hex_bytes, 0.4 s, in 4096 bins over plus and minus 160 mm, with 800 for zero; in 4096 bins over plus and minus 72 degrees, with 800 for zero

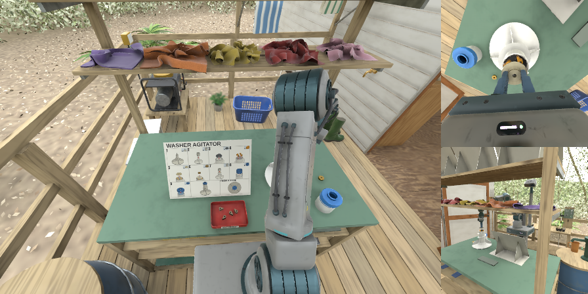R 380 562 549, 0 100 1, -70 -1 71, 26. Base. Camera 825, 0 71 70, 100 0 0

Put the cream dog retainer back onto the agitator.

814815832800800800FFF800800800
